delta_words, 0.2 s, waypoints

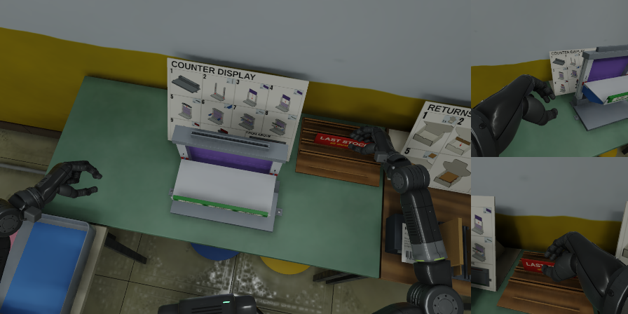R 376 1018 460, -55 77 31, 32 -15 94, 16, tips 15 31 124, 21 63 125, 4 63 125, -12 63 122, -28 65 109. L -354 928 296, 65 75 11, -12 24 -96, 19, tips 15 -30 124, 24 -63 125, 6 -64 125, -10 -40 66, -21 -39 59. Base. Camera 1163, 2 93 37, 100 -2 0

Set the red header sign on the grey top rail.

R right 9 down 17 away 33 cw 1 tipleft 1 open 1t500500500i500500500m500500500r500500500l500500500 L left 1 tipaway 0 open 1t500501500i500500500m500500500r500500500l500500500 B501499501
